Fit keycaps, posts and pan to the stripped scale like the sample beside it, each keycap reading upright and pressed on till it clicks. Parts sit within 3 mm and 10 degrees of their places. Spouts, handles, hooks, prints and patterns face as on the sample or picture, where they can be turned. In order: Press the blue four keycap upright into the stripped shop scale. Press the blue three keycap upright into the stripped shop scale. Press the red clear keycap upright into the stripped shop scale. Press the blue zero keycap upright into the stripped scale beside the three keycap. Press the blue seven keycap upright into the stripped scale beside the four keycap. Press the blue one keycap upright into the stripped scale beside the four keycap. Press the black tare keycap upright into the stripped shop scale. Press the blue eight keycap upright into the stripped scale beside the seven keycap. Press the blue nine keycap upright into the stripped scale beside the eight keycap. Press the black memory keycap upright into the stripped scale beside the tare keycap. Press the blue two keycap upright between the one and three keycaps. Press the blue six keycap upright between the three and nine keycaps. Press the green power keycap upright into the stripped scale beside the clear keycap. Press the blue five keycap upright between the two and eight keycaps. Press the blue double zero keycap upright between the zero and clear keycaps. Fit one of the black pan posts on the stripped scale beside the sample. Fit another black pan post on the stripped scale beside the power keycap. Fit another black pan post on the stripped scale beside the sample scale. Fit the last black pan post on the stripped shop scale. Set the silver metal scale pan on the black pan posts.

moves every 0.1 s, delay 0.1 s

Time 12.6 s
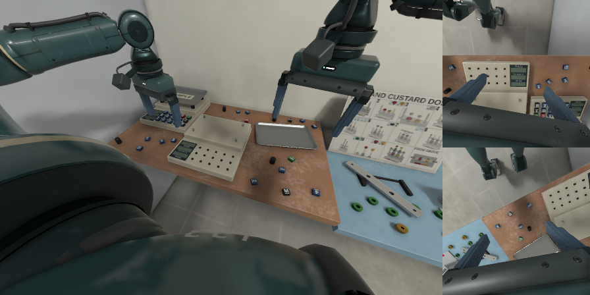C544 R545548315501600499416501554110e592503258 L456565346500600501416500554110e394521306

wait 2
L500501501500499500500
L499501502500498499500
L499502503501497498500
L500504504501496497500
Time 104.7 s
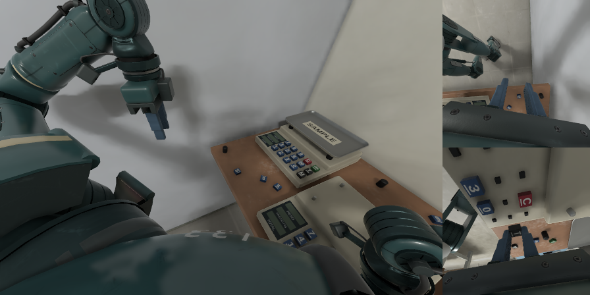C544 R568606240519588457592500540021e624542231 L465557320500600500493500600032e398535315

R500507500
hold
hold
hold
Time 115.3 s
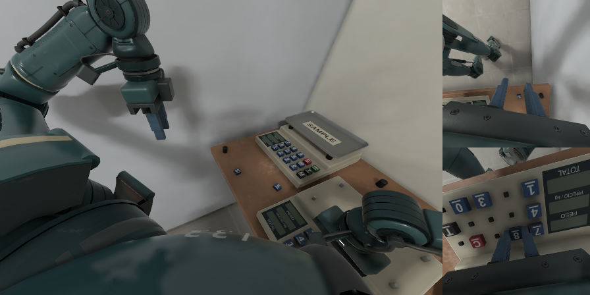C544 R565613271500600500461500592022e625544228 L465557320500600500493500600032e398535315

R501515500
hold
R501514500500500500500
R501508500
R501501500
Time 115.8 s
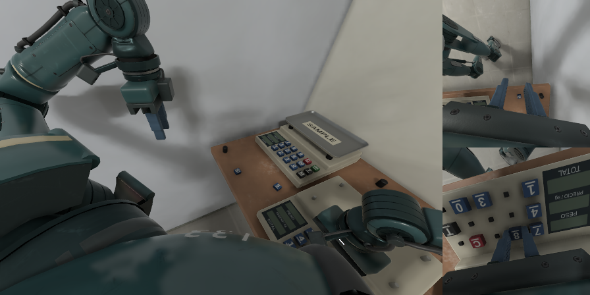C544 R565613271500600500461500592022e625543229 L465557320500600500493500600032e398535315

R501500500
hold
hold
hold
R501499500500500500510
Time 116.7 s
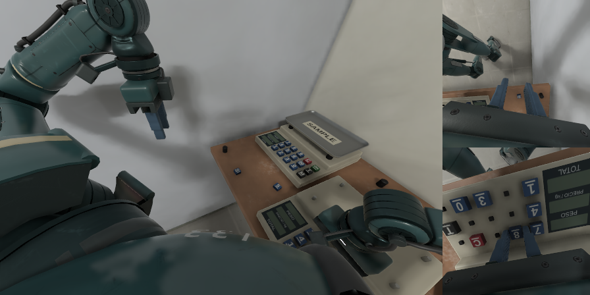C544 R565613271500600500461500592026e625543228 L465557320500600500493500600032e398535315

R500494500
R500488500500501500505
R505479501500505499500
R511474503500511498500
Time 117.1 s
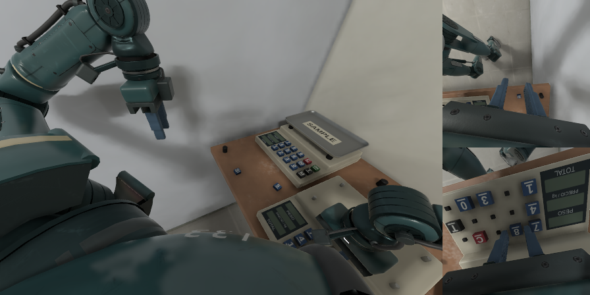C544 R566607271500600500464500593031e626540227 L465557320500600500493500600032e398535315

R521479505500521498500
R529488506500530497500
R533493506500534496500
R534496506500535496500e503495487
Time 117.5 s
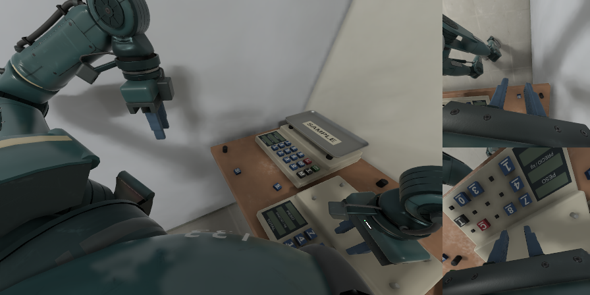C544 R577601273505600499505501600031e627537221 L465557320500600500493500600032e398535315

R534498507501535495500e502495490
R534500507502534495500
R533500507503534495500
R533500507503534495500
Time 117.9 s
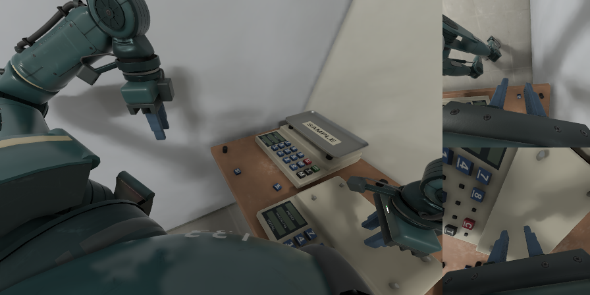C544 R592600276511599497555496583031e628536216 L465557320500600500493500600032e398535315

R534501507503534495500
R534502507504534495500
R533502507505534494500
R533503506505534494500e500500499
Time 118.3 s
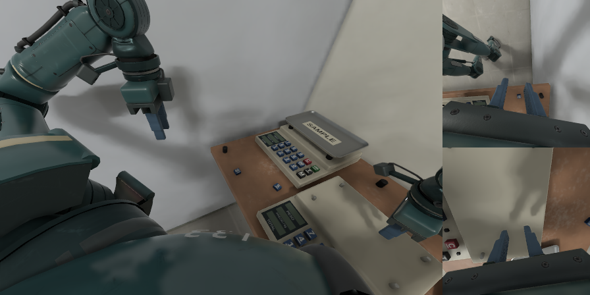C544 R609601280518598496592485537031e629537214 L465557320500600500493500600032e398535315

R533503506505534495500e500499499
R534503507506534494500e500499500
R533504507506533494500
R533504507507533494500
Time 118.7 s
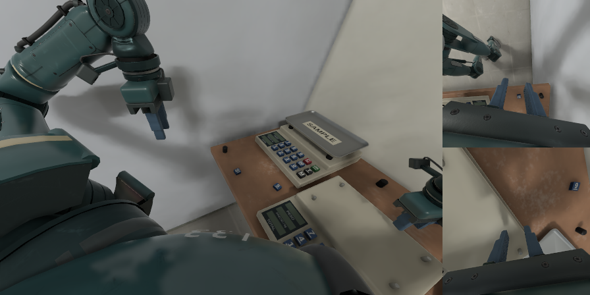C544 R622602283522597494597477492031e629537214 L465557320500600500493500600032e398535315

R534504507508533494500
R534505507508533494500
R533506507508533493500
R533506507509533493500
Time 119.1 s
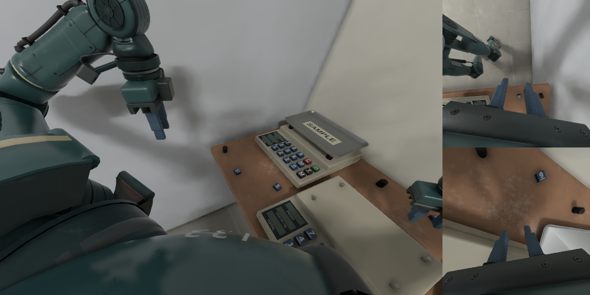C544 R637605286528596492577473443031e628539216 L465557320500600500493500600032e398535315

R533506507510533493500
R533507506510533493500
R533508506510532493500
R533508507511532493500
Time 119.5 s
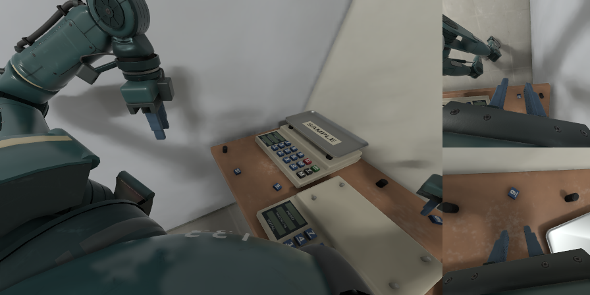C544 R652608289534594491536478409031e627542220 L465557320500600500493500600032e398535315

R533510507511532493500
R532511507511531493500
R528512506510527493500
R523513505509521494500
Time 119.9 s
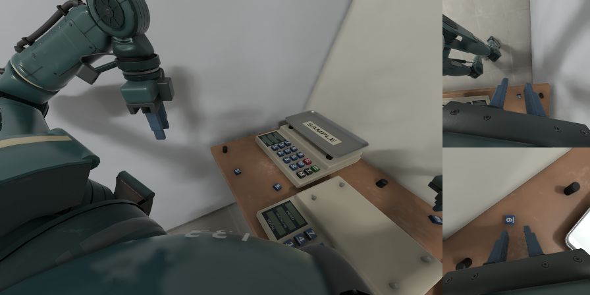C544 R667614292539591489485494401031e625546227 L465557320500600500493500600032e398535315

R515512503506514496500
R508510501504508498500
R503506501
hold
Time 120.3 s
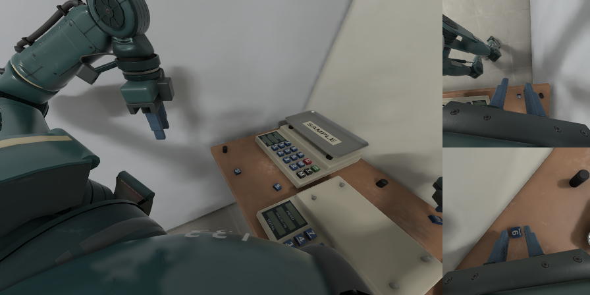C544 R670617293540591489474500403031e624549230 L465557320500600500493500600032e398535315

hold
hold
R501504500
R502508500
R501511500
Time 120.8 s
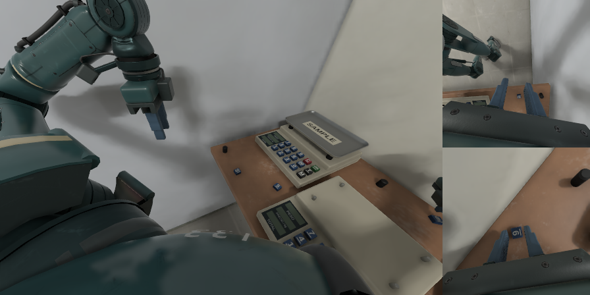C544 R671618293540591489475500403031e624550230 L465557320500600500493500600032e398535315

R501512500
R500509500
R500505501
R500503501
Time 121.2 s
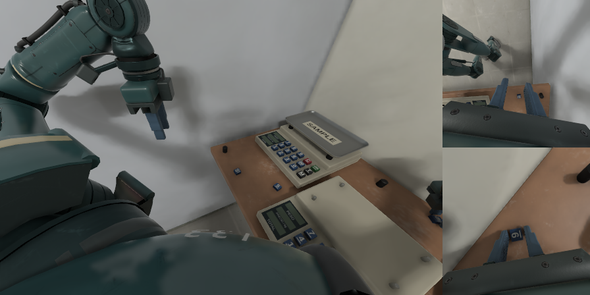C544 R671623293540591489475500403031e623552231 L465557320500600500493500600032e398535315

hold
hold
R500500500500501499479
hold
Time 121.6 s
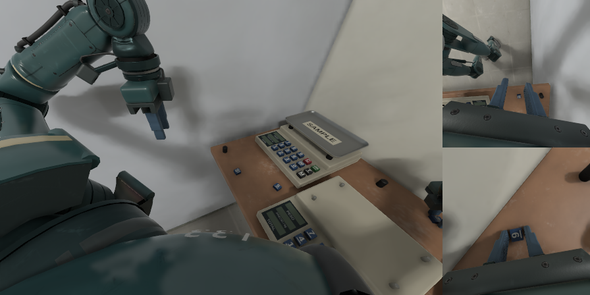C544 R671623293541591489475500403031e623552232 L465557320500600500493500600032e398535315

R500500500500500500500
hold
hold
hold
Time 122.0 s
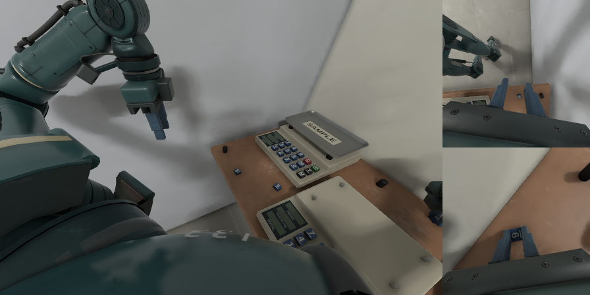C544 R671623293541591489474500403021e623552232 L465557320500600500493500600032e398535315

R500493500e501493498
R499485499499499500500e503489498
R494477498496492502500
R488475497492485503500
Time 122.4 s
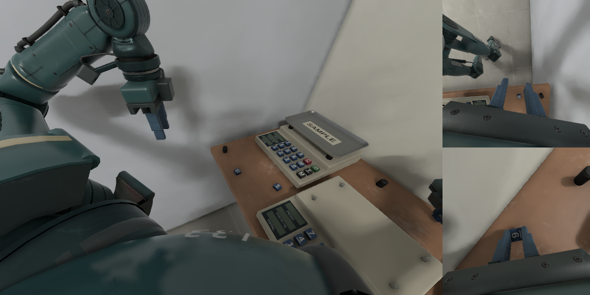C544 R669616293540591489483496402021e624548230 L465557320500600500493500600032e398535315

R483478495489478504500
R479485494486472506500
R478490493485469506500
R477492493485469506500
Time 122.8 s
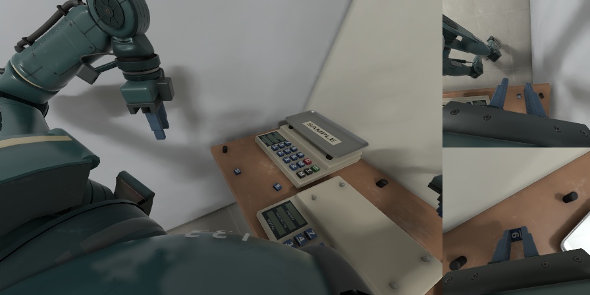C544 R661610290539591487520478405021e626543225 L465557320500600500493500600032e398535315

R477492493485469507500
R477493493485469507500
R478494493485470507500
R478494493485470507500
